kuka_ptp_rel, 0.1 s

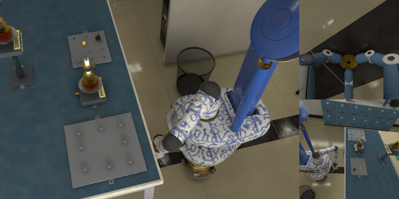R joints -41 96 -24 110 137 35 -38, 323 42 2, 1 0 -100, 50 -87 1, 31, tips 0 -24 132, 20 11 132, -21 11 132. Torso joints 41. Base. Camera 658 949 2028, -16 -55 -82, -97 24 3

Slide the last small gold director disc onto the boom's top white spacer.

PTP_REL {A1 -0.03, A2 -0.97, A3 -0.22, A4 0.96, A5 -0.42, A6 0.10, A7 0.00}
GRIP(16.3)
